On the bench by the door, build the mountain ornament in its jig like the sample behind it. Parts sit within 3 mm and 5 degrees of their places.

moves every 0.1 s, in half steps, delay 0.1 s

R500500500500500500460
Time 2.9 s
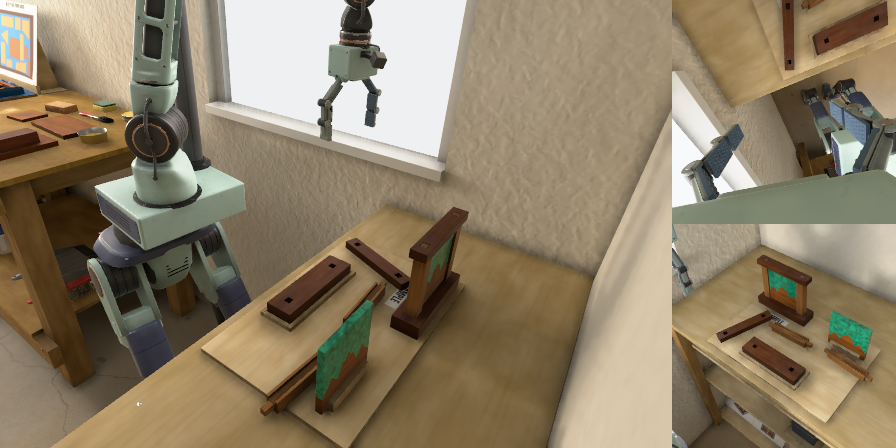C531 R511574478500600500433500426138e425488470

R503504492497504500460
R509508482493512500460
R514514468488522499460
R517518460485528497460
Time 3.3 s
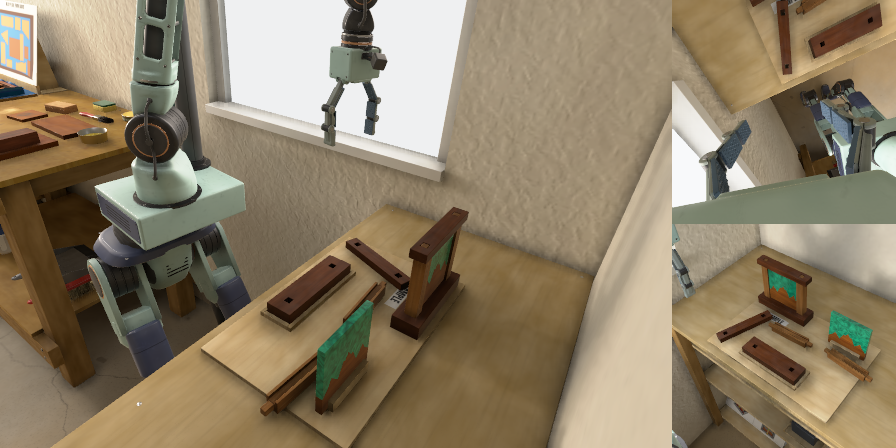C531 R512576475500600496429498430111e426488471

R519520454482530497460
R520522453482530497460
R520522453482530497465
R518524451482530497500
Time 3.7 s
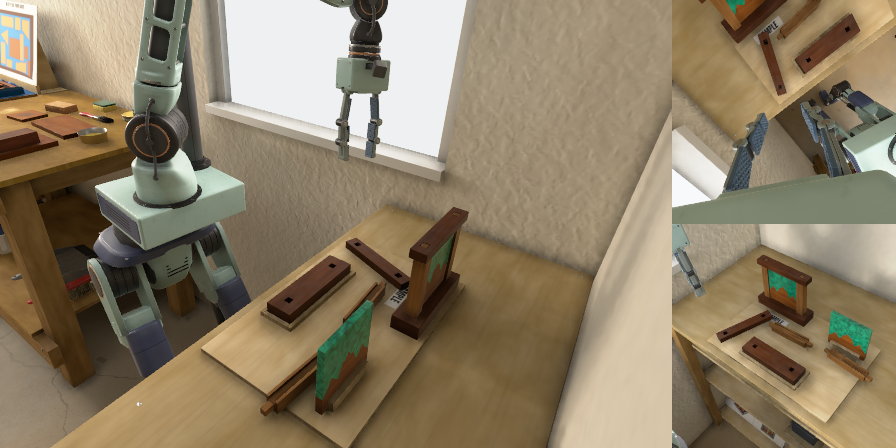C531 R516580465500599484415492449053e430489471

R518524451482530497500
R517524450482532497500
R517526450482530497500
R515528449481530496500
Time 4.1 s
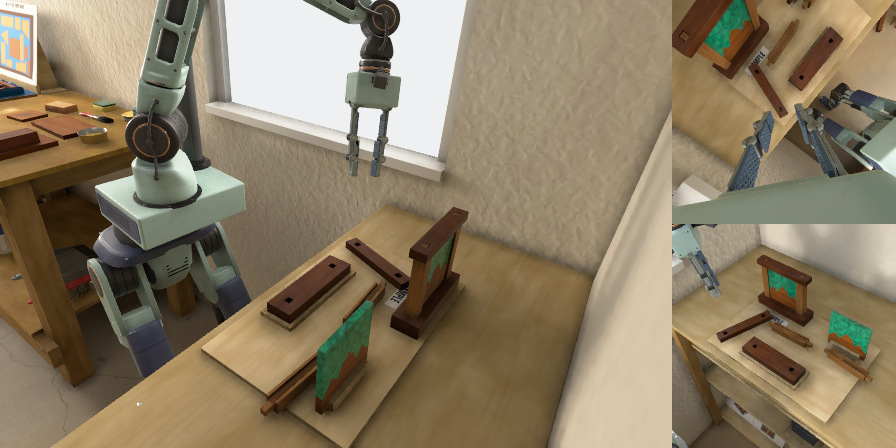C531 R520586455496596472405488472039e438491472

R516530452482530497500
R513530452482530497500
R512532449482530497500
R511534448482530497500
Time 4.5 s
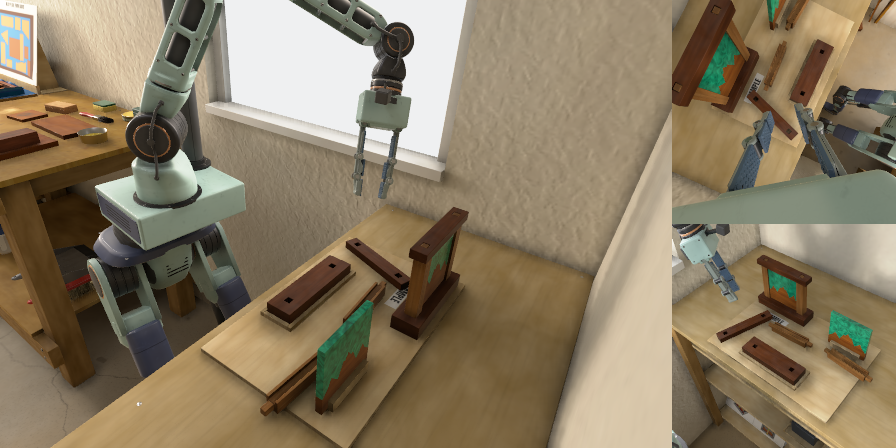C531 R523592444490591461401487496039e447495473

R511538448482530497500
R509540447482530497500
R509542447482530497500
R506542445482530497500
